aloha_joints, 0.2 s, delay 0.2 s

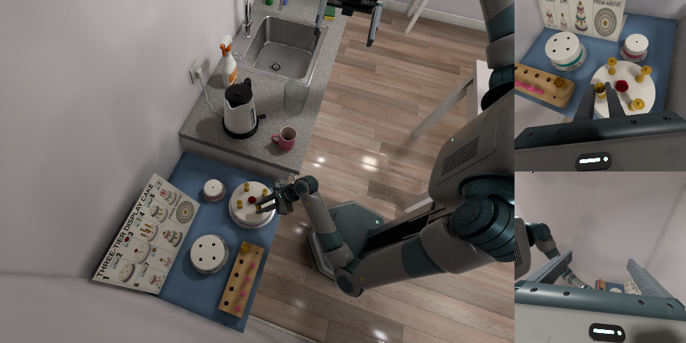R joints 126 41 -128 99 26 59 -105, 549 -44 755, -25 96 -11, 97 25 0, 128. L joints 9 22 -28 111 -13 -93 -114, 576 312 159, 50 40 -77, 62 -78 0, 23. Torso joints 927. Base. Camera 442 592 1196, 20 -37 -91, -86 -51 2
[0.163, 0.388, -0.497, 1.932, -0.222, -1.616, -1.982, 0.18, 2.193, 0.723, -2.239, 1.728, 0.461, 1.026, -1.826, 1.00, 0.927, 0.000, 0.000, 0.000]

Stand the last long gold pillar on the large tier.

[0.147, 0.383, -0.511, 1.870, -0.238, -1.548, -1.951, 0.12, 2.193, 0.723, -2.239, 1.728, 0.461, 1.026, -1.826, 1.00, 0.927, 0.000, 0.000, 0.000]
